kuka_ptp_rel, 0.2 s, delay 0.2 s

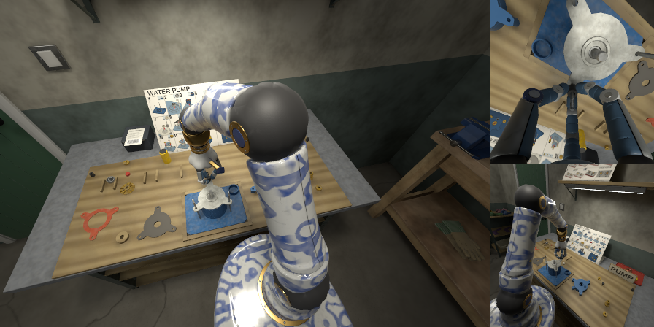R joints -22 19 0 108 0 54 -69, 450 155 132, -2 0 -100, 0 100 0, 11, tips 0 -14 147, 13 7 147, -10 6 146. Torso joints 524. Base. Camera 14 132 704, 62 -17 -77, -26 -97 0

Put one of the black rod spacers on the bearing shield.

PTP_REL {A1 0.03, A2 0.10, A3 0.00, A4 -0.04, A5 0.01, A6 -0.05, A7 -0.03}
GRIP(0.0)
